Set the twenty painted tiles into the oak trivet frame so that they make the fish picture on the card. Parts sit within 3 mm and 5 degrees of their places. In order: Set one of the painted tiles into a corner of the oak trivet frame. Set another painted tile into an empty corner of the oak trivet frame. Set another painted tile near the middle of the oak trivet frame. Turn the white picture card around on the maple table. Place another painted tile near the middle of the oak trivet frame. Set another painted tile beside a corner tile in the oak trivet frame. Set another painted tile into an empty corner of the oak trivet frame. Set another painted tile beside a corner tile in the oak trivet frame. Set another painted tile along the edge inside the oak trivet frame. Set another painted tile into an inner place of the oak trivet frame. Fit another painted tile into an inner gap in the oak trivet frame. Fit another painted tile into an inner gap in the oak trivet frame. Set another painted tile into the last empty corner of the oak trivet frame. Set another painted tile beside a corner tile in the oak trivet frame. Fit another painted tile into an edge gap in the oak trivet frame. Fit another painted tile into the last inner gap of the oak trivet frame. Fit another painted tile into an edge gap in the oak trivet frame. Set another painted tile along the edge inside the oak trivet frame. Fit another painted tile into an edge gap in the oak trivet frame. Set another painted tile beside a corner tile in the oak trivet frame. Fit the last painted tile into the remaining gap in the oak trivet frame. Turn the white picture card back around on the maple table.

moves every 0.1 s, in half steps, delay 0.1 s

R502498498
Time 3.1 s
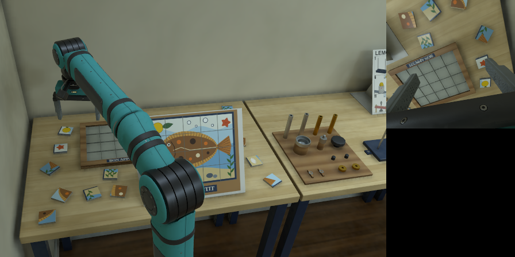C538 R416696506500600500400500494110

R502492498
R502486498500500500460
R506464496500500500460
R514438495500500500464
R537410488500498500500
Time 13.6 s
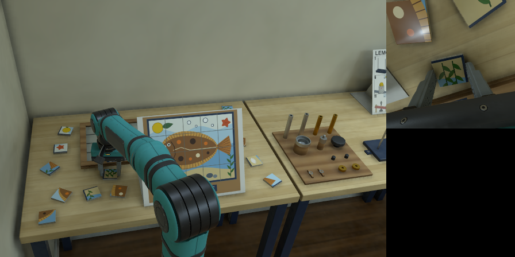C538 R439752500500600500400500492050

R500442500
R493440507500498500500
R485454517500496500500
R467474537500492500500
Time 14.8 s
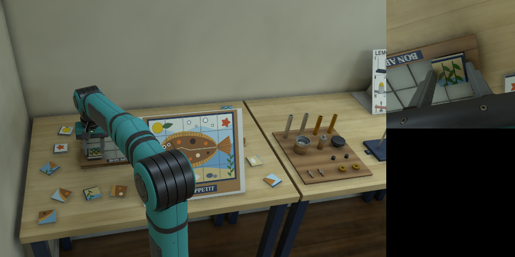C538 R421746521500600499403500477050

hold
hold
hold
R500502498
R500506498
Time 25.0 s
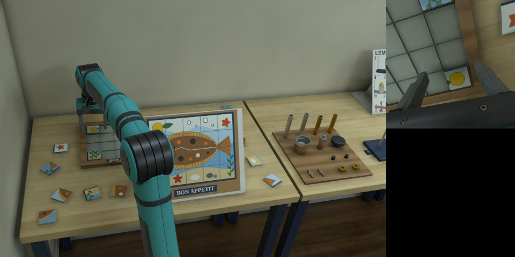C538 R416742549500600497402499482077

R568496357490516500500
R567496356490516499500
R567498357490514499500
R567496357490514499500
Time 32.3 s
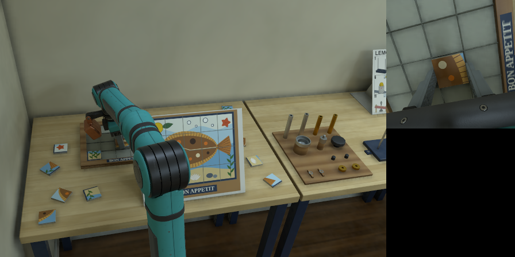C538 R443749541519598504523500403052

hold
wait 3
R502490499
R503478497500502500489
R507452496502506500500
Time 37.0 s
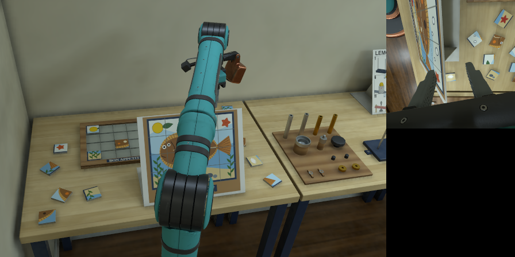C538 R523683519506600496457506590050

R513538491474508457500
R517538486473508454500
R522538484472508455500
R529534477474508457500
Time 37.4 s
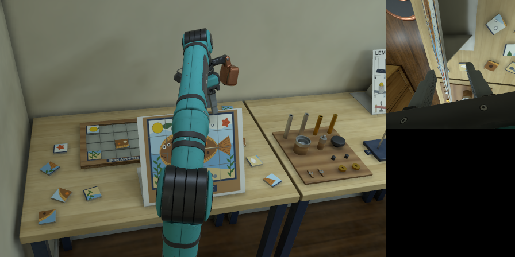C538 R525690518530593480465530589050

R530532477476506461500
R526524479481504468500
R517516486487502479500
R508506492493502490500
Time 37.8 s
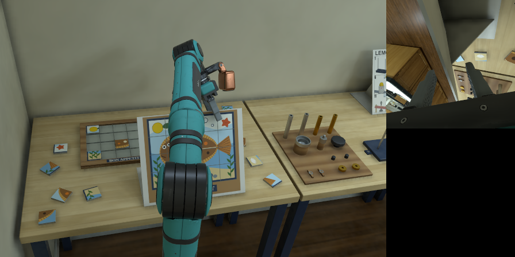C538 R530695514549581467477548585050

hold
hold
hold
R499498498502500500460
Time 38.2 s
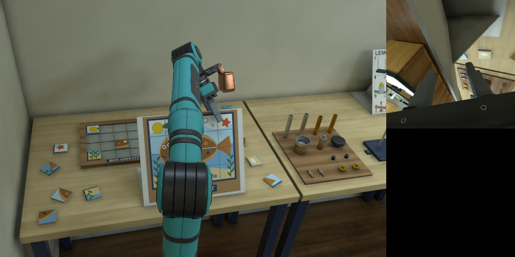C538 R531696514551579465479551584050

R499498498502500500460
R500498498500500500461
R500498498
hold
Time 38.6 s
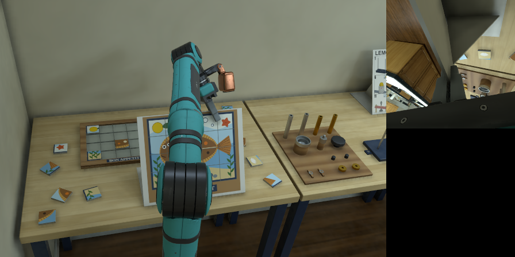C538 R531696514550579465479550584003

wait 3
R500496498
R500492498
R500482498
R499470496
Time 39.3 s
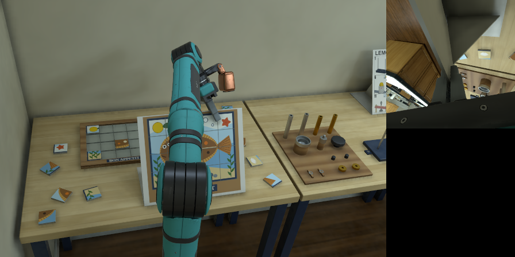C538 R531695514551579465479550584003

R499464498
R499464498
R499470498
R499478498
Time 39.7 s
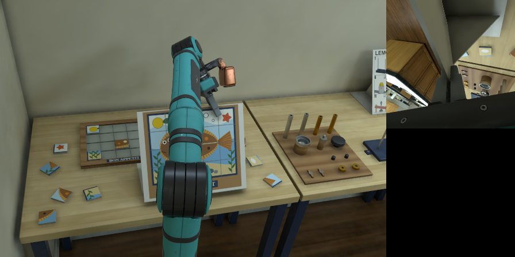C538 R531690514551579465479550584003

hold
R500494498
hold
hold
hold
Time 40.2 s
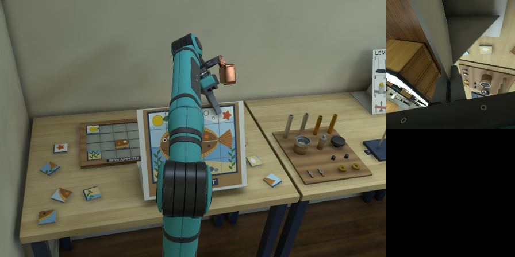C538 R531688514551579465479550584003

R498496500500498502500
R494496501500494502500
R486496507498482501500
R476496512498470501500
R461498520499452502500
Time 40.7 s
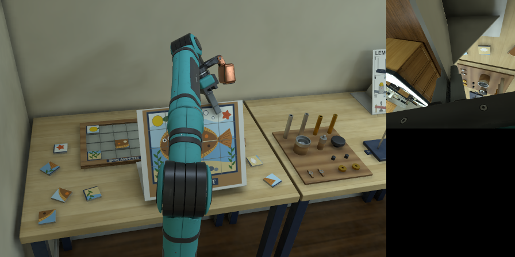C538 R530688515552579467476550583003

R448498522499440502500
R435496520499428502500
R427496517499424502500
R421496511500420503500
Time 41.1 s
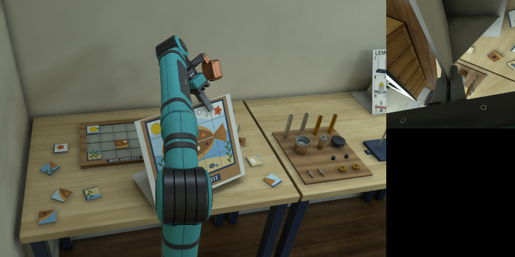C538 R522688519560579486450551570003

R420496506500420503500
R418496497500420503500
R417498488499420503500
R417498478499420503500
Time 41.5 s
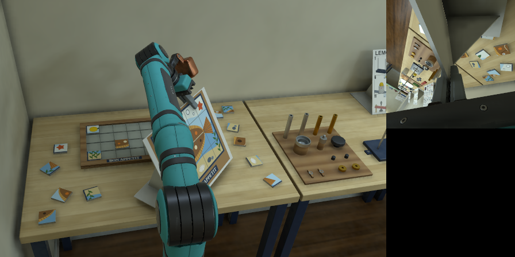C538 R509688520560579516423551540003

R419498471499420503500
R421496461499420502500
R424496454498420502500
R428496448498420502500
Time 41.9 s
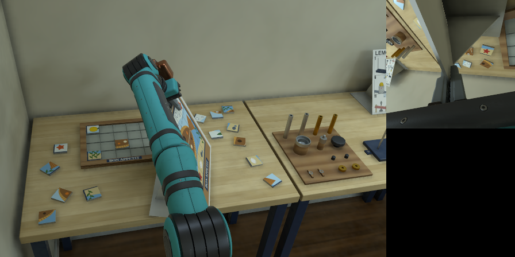C538 R495688517545579542414550499003

R433498441498420500500
R438498435498420500500
R444498429498420499500
R452496424497422501500
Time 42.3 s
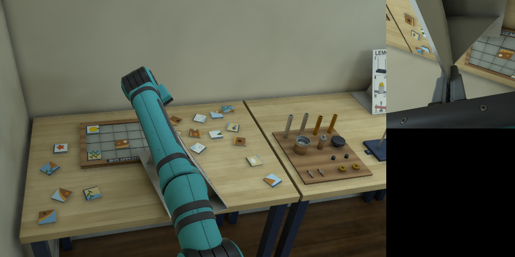C538 R484688509524579557421550464003

R460496421499422502500
R469496418500420500500
R477496416500420500500
R485496415499420498500
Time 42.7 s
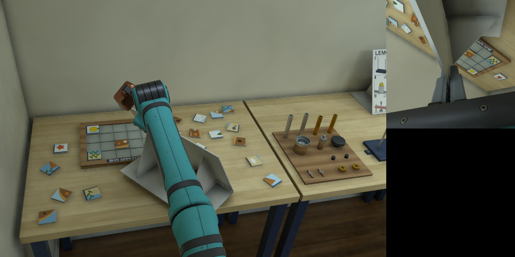C538 R475688495491579561451550428003

R493496418499422498500
R500496421499424498500
R507498426500426498500
R511502440500438498500
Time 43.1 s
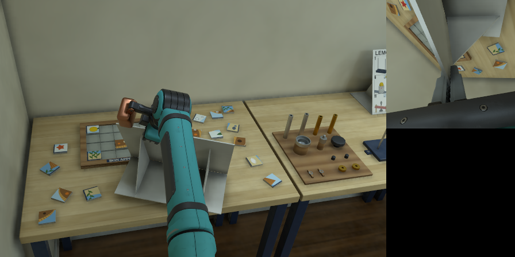C538 R473688481464579550489550414003

R511508454500450498500
R508518471500468498500
R507526483500482498500
R504530491
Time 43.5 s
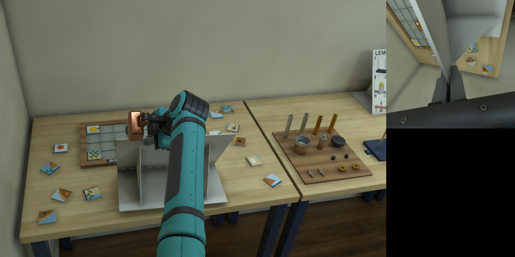C538 R474690472450579536518550415003

R503526497
R502518499
R502510499502500499500
R500504498
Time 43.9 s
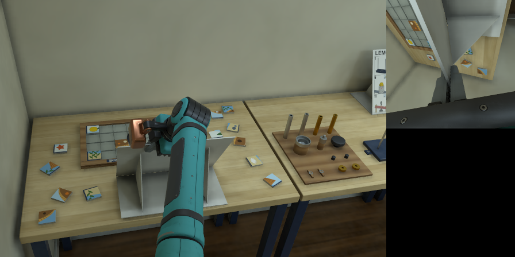C538 R475695471449579534520550416003

hold
hold
hold
R500498500500498500540
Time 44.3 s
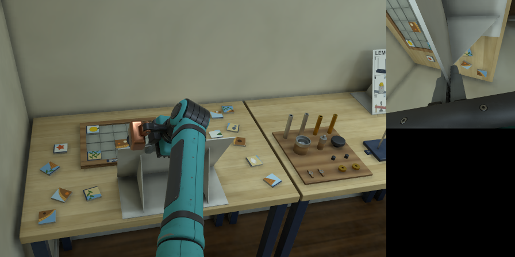C538 R475696471450579535521550416003

R500498500500498500540
R500500500500500500540
R500500500500500502520
hold
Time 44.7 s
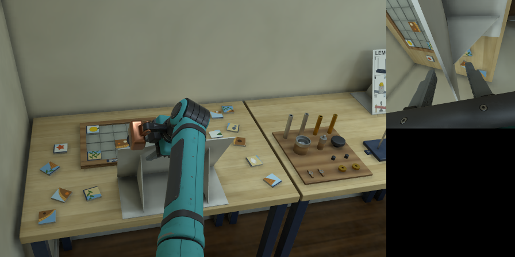C538 R475696471450579534521550416050

hold
R500498498
R503494497499500496500
R508490494496498491500
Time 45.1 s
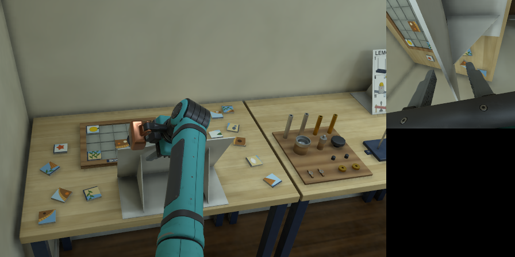C538 R475696471449579534521550416050

R516482487488496481500
R525474482483494471500
R531466480477494462500
R529462480475494459500
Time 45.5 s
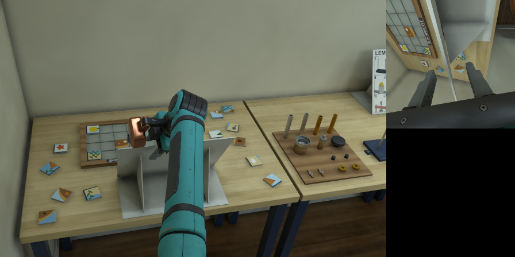C538 R478692469459587528529541414050

R524458485471492456500
R519456488470492455500
R516458492471492454500
R515462491475494458500
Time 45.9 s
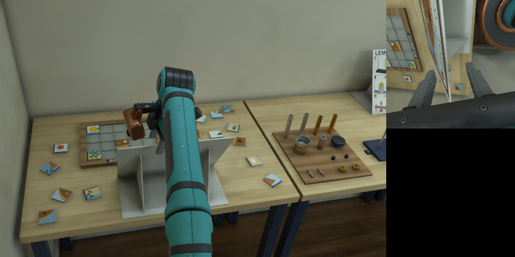C538 R482685466482598511540518410050

R510472492481494469500
R505482494489496481500
hold
R501494498497500496500
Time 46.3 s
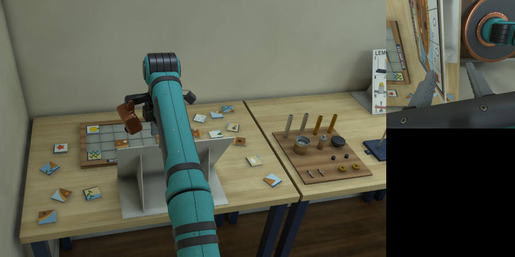C538 R484681465499600501545501411050

hold
hold
hold
R493500501
R480500508500500500514
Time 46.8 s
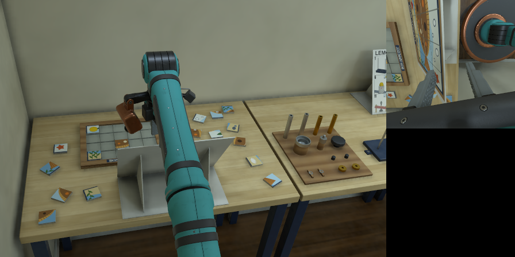C538 R484681465500600500545500411050

R447500525
R412498541
R380500552
R359504555
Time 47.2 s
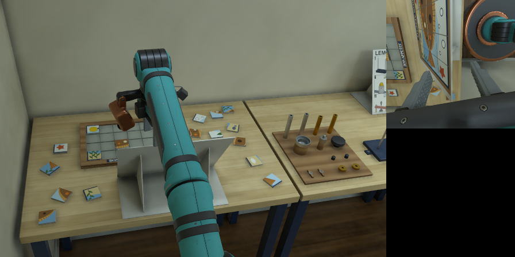C538 R476681469500600500545500411064

R347522547
R342544535
R342572522
R343594509
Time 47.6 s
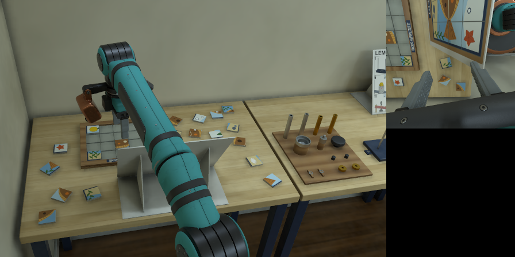C538 R451684478501600500545499410064

R345608497
R346614486501498503500
R354614474501492503500
R367614467501482503500
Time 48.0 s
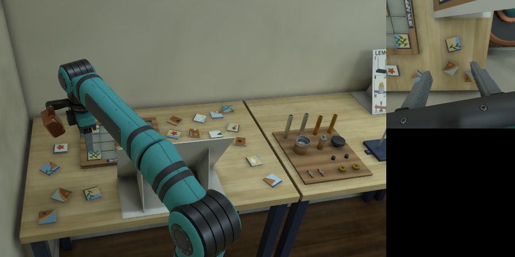C538 R424702479501600500545499411064

R398614467498462504500
R429614475498440504500
R465614485499422502500
R486612492500414503500
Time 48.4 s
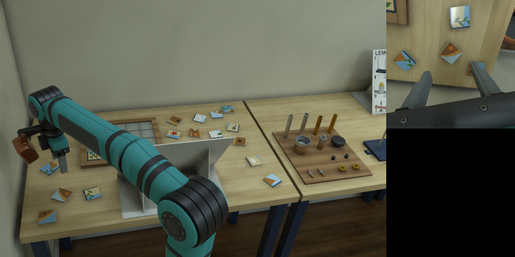C538 R405722474501600500561499421064

R499606496500418503500
R502596499500430503500
R502570499500454500500
R501542497500474500500
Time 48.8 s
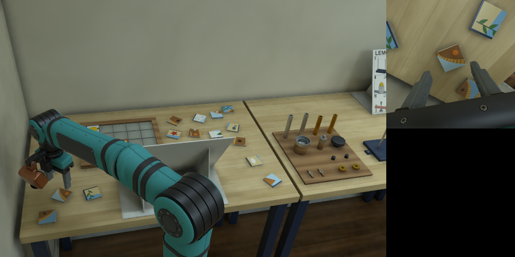C538 R403741473500600500591500459064

R503518497
hold
hold
hold
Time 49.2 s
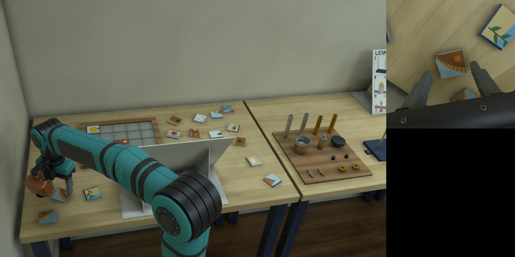C538 R403747473500600500595500469064

hold
hold
R502496499
R504496499
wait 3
R504508499
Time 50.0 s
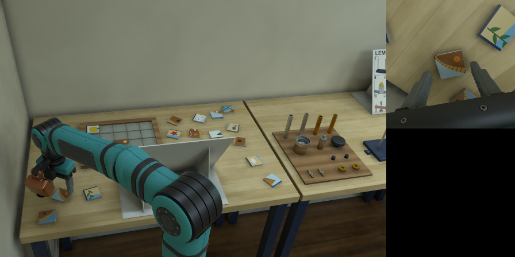C538 R403747473500600500595500469064

R504520499
R504528499
R503528497
R503520497
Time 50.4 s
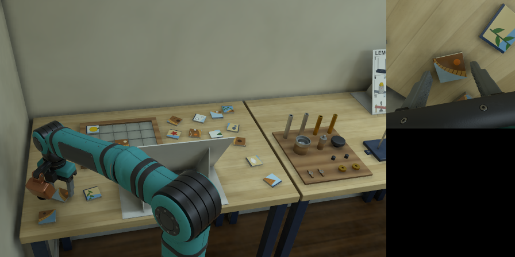C538 R403750473500600500595500469064

R501512497
hold
hold
hold
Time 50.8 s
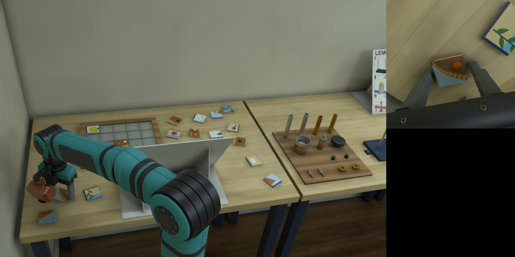C538 R403753473500600500595500469064

R502498499500502500460
R502498499500502500460
R502498499500500500460
R501498497500500500490
R501498497500500500490
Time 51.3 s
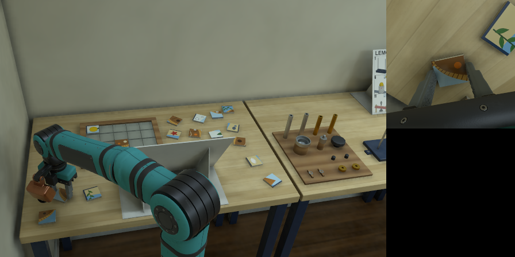C538 R403753473500600500595500469050

R501498497500500500490
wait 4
R502490499
R504480499
R506458504501506502500
R510442511501514502500
